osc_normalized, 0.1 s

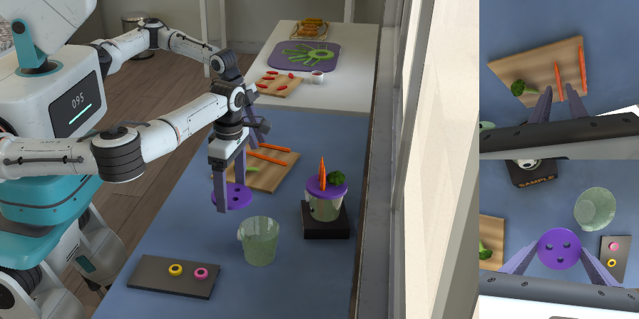R 480 52 109, 0 -1 -100, -15 -99 1, 98. L 467 389 66, 40 -14 -91, 33 95 0, 32. Base. Camera 779 -937 841, -23 82 -52, 97 25 -3

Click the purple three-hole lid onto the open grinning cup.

[0.042, -0.009, 0.029, 0.002, -0.005, 0.115, -0.38, 0.000, 0.000, 0.000, 0.000, 0.000, 0.000, 0.50, 0.000, 0.000, 0.000]
